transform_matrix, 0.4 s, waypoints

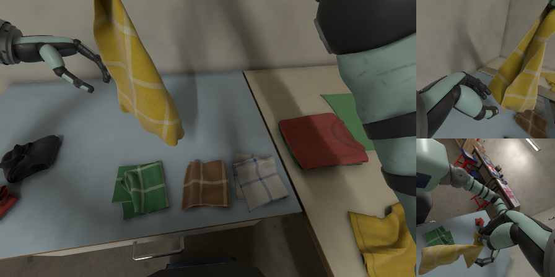R 472 88 529, 0 0 -100, -46 89 0, 0, tips 15 39 103, 18 44 105, 5 40 103. L 520 177 360, -43 -63 -64, -83 56 0, 25, tips 12 -20 105, 18 -58 106, 4 -58 105. Base. Head -5 38. Camera 227 -6 568, 57 -7 -82, -8 -100 3
right matrix: -0.888 -0.459 0.001 0.472 -0.459 0.888 -0.003 0.088 0.000 -0.003 -1.000 0.529; gripper: 0.000; thumb: 0.015 0.039 0.103; index: 0.018 0.044 0.105; middle: 0.005 0.040 0.103
left matrix: -0.364 -0.826 -0.431 0.520 -0.530 0.564 -0.633 0.177 0.766 -0.002 -0.643 0.360; gripper: 0.025; thumb: 0.012 -0.020 0.105; index: 0.018 -0.058 0.106; middle: 0.004 -0.058 0.105
base: 0.000 0.000 0.000
head: -0.087 0.664

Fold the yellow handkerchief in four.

right matrix: -0.887 -0.462 0.003 0.472 -0.462 0.887 -0.004 0.088 0.000 -0.005 -1.000 0.529; thumb: 0.017 0.065 0.087; index: 0.016 0.022 0.093; middle: 0.004 0.035 0.099
left matrix: -0.367 -0.821 -0.437 0.520 -0.523 0.571 -0.633 0.178 0.769 -0.004 -0.639 0.361; gripper: 0.026
